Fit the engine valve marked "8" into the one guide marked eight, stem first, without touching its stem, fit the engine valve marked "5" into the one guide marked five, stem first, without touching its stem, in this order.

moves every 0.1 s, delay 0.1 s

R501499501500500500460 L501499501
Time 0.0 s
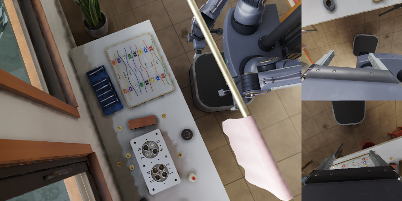C580 R554791371500600500510500400110e595693425 L593783306500600500490500600110e664692312

R499503504500500500460 L502503501
R495508510500501501460 L504508500
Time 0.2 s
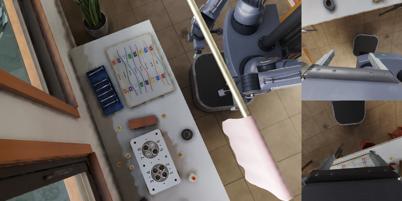C580 R554791371500600500510500400110e595693425 L593783306500600500491500600110e664692312

R489516518500502502500 L507514499
R483524526499503503500 L508518499
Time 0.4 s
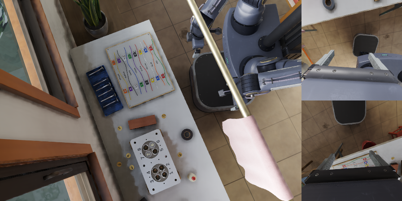C580 R552794375499600500508500400096e593693426 L594787305500600500490500600110e664692312

R478527532499504503460 L508517500
R473527537500505504460 L506512500
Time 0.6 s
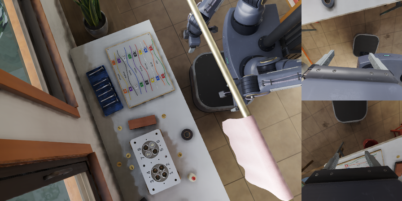C580 R549799379497600500507500400075e592693427 L595790305500600500491500600110e663692312

R469522539500506504468 L504506500
R466517540500506504500
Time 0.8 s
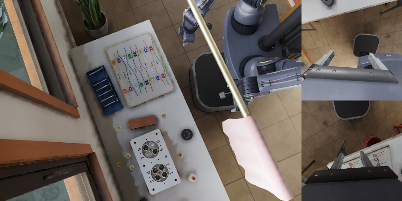C580 R543804387495600500503500400046e590695428 L596792305500600500491500600110e662692311

R463512541500506505500 L501500501
R463509541500506505500
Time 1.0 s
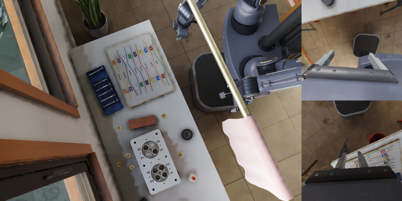C580 R535808396492600500498500400035e587696430 L597792305500600500491500600110e662692312

R463507541500507505500
R463507540501507505500
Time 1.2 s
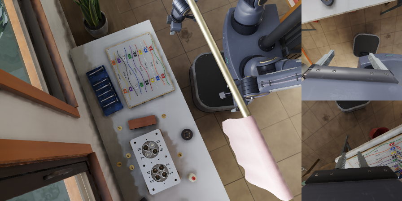C580 R527809404489599500494500400035e584698432 L596792305500600500490500600110e662692311

R462507541501506505500
R462507541501506504500
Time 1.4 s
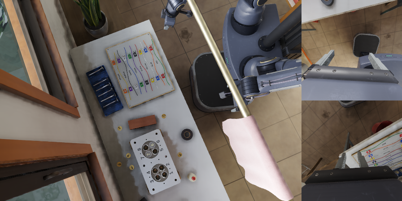C580 R519811412486599502489500401035e581699435 L596792305500600500490500600110e662692311

R462507541500506505500
R462507540501506505500
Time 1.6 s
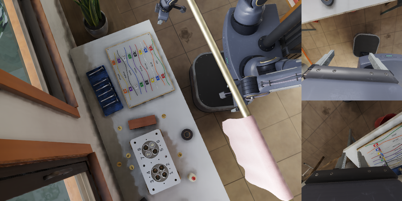C580 R511813421483599503484500401035e578702437 L596792305500600500490500600110e662692311

R465506537501506504500
R469506533501506504500
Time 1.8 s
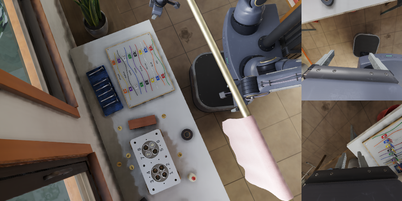C580 R503814430480598504480500402035e574705439 L596792305500600500490500600110e662692312

R477504526500504503500
R484502518500503502500
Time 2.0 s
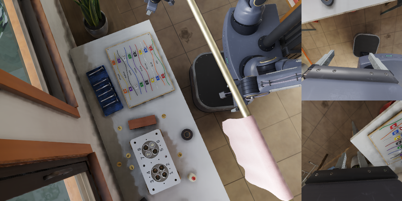C580 R497816436478597505476500403035e571708441 L596792305500600500490500600110e662692312

R492501509
R498500503501501501500
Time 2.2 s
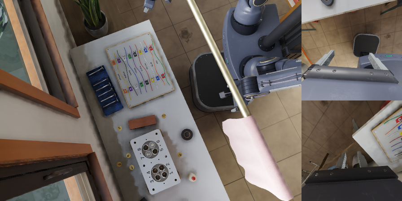C580 R494816440478597506475500403035e569711443 L596792305500600500490500600110e662692312

R500499501
R501498500500500501500
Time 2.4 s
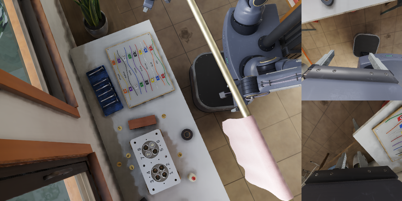C580 R494816440477597506474500403035e569711443 L596792305500600500490500600110e662692312

hold
R501499500
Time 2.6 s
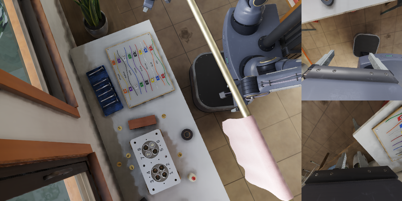C580 R494816440477597506474500403035e569711443 L596792305500600500490500600110e662692312

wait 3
L502499500
R502499500
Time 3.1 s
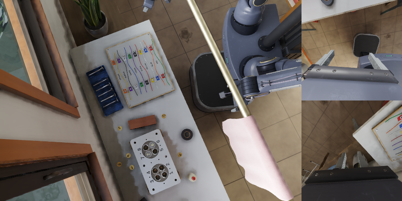C580 R494816440477597506474500403035e569711443 L596792305500600500490500600110e662692312

hold
R501499500 L501500500
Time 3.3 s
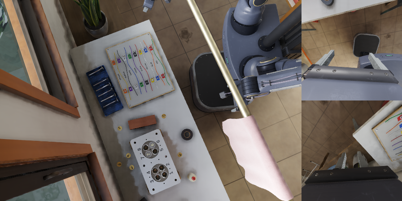C580 R494816440477597506474500403035e569711443 L597792305500600500490500600110e663692312

hold
Re499503512
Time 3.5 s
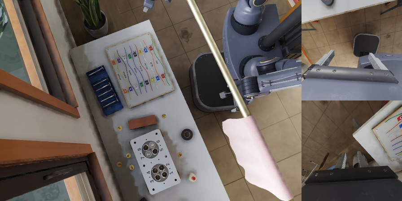C580 R494816440477597506474500403035e569710443 L597792305500600500490500600110e663692312

Re500505522
Re500507526
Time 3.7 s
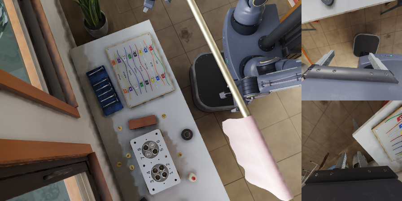C580 R494816439477597506474500403035e569711444 L597792305500600500490500600110e663692312

Re500509525
Re499510525
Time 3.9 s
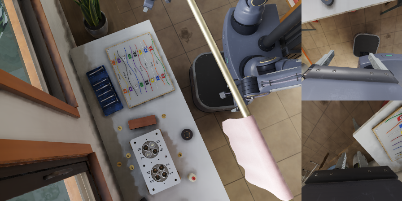C580 R494816440477597506474500403035e569712450 L597792305500600500490500600110e663692312

Re499511525
Re499513525
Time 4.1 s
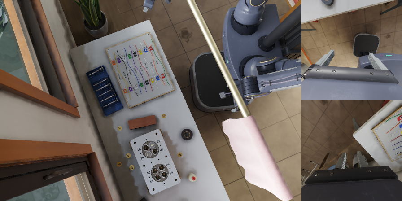C580 R494816440477597506474500403035e569714455 L597792305500600500490500600110e663692312

Re499515525
Re499517525
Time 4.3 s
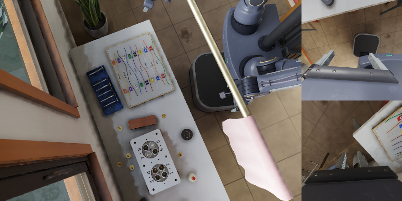C580 R494816440477597506474500403035e569717460 L597792305500600500490500600110e663692312

Re498519525
Re498521524
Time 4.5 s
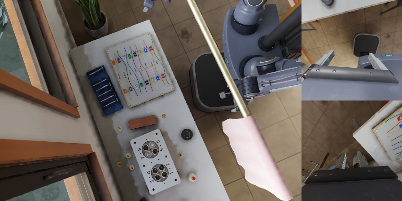C580 R494816440477597506474500403035e569720465 L597792305500600500490500600110e663692312

Re498522523
Re498525523
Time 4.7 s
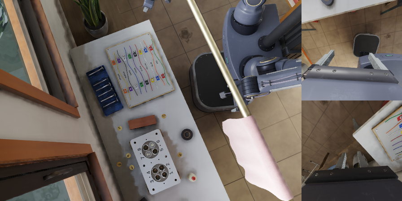C580 R494816440477597506474500403035e569724470 L597792305500600500490500600110e663692312

Re497527522
Re497530521
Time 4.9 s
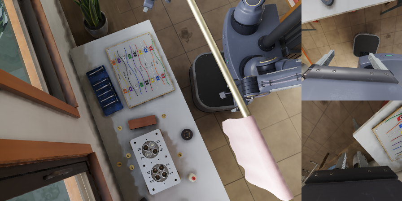C580 R494816440477597506474500403035e569729475 L597792305500600500490500600110e663692312

Re497533519
Re497536518
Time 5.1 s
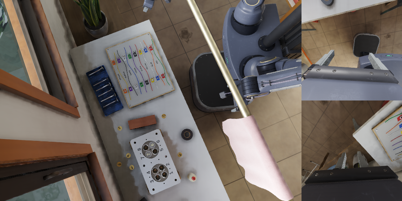C580 R494816440477597506474500403035e568735480 L597792305500600500490500600110e662691312

Re497531513
hold
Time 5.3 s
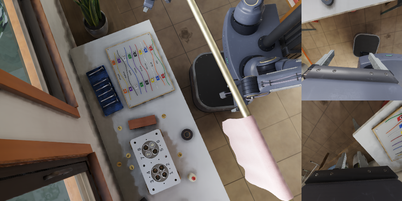C580 R494816440477597506474500403035e568742484 L597792305500600500490500600110e663692312

hold
hold
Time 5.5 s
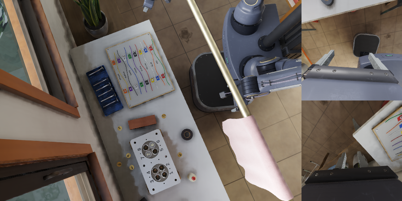C580 R494816440477597506474500403035e567746485 L597792305500600500490500600110e663692312

B500500501
B502499507
B506498518
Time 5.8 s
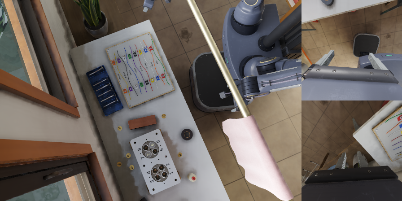C580 R494816440477597506474500403035e567746485 L597792305500600500490500600110e663692312

B511496531
B516495544
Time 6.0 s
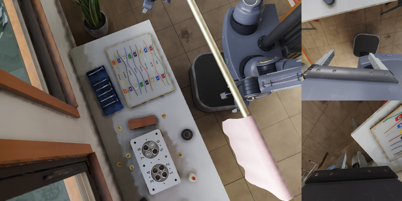C580 R492816437476597506476500403035e564746484 L598792304500600500488500599110e663692312

B519494555
B522494563
